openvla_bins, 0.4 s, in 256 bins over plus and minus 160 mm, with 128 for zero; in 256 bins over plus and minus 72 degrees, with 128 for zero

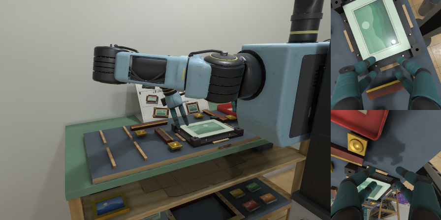R 363 6 996, -25 96 11, 75 26 -61, 42, tips 19 -29 131, 19 29 131, -19 29 131, -19 -29 131. L 69 46 898, 34 87 36, 5 36 -93, 43, tips 19 30 132, 19 -29 131, -19 -29 131, -19 29 131. Base. Camera 416, -2 -95 -31

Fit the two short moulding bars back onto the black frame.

199 121 146 140 90 111 97 128 128 128 128 128 128 128 128 128 128 128 128 104 129 127 134 168 154 98 128 128 128 128 128 128 128 128 128 128 128 128 128 128 128
